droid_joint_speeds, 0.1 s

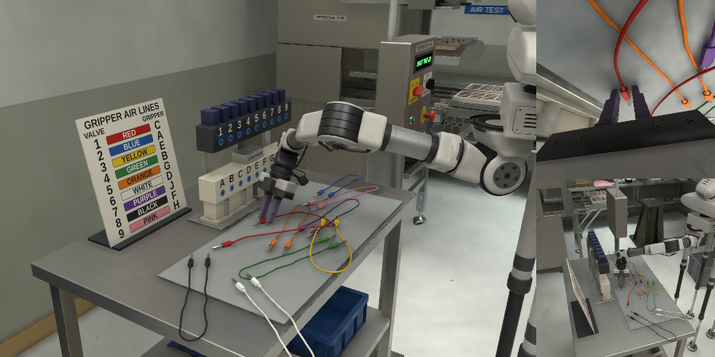R joints -25 108 115 93 -87 -79 -128, 810 -68 23, 21 36 -91, -88 47 -2, 23. Torso joints 688. Base. Camera 346 1189 652, 32 -88 -35, -94 -34 0

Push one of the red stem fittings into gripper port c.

[0.00, 0.00, 0.00, 0.00, 0.00, 0.00, 0.00, 1.00, 0.000, 0.000, 0.000, 0.00]
